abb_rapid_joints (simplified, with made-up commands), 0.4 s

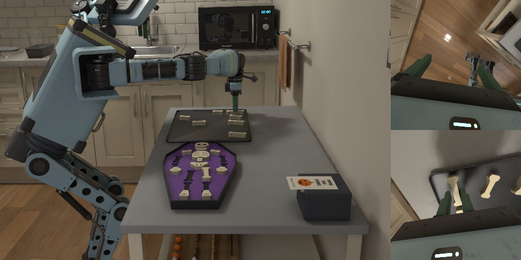R joints 122 8 -95 50 -87 86 61, 661 -88 32, 0 -1 -100, -33 -94 1, 23. L joints 37 120 20 105 126 -103 23, 377 441 321, 0 0 -100, 0 -100 0, 110. Torso joints 316. Base. Camera -89 -1840 555, 29 91 -31, 95 -31 -3
T_ROB_R: MoveAbsJ [122.3,7.9,-95.1,49.6,-87.4,85.9,60.9], v10, fine, tool0;
T_ROB_R: g_MoveTo 23.1;
T_ROB_L: MoveAbsJ [37.1,120.0,19.7,104.9,126.0,-102.5,23.3], v10, fine, tool0;
T_ROB_L: g_MoveTo 110.0;
Set_torso [315.8];
Set_base [0.0,0.0,0.0];

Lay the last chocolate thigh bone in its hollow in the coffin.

T_ROB_R: MoveAbsJ [121.7,7.9,-95.3,49.6,-87.8,85.2,60.9], v30, fine, tool0;
Set_base [0.0,-0.3,0.0];
